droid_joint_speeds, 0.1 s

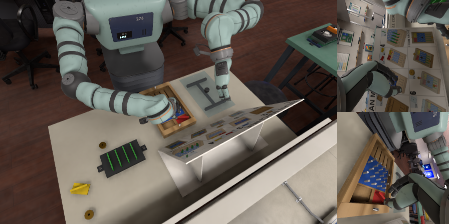R joints 89 26 -57 66 144 -99 -78, 536 59 79, 17 37 -91, -90 44 1, 15, tips 13 26 105, 18 53 105, 4 53 106. L joints 97 67 -60 110 90 -100 57, 601 196 224, 22 41 -88, -88 48 0, 14, tips 12 -26 105, 18 -52 105, 4 -52 105. Torso joints 149. Base. Camera 868 -126 653, -51 23 -83, 35 93 4

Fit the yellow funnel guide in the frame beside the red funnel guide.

[-0.22, 0.66, 0.03, 0.81, -0.57, 0.86, 0.66, 0.82, 0.000, 0.000, 0.000, 0.000, 0.000, 0.000, 0.000, 0.000, 0.000, -0.01, 0.01, 0.00, 0.00, 0.00, 0.01, -0.01, 0.84, 0.000, 0.000, 0.000, 0.000, 0.000, 0.000, 0.000, 0.000, 0.000, 0.000, 0.000, 0.000, 0.00]
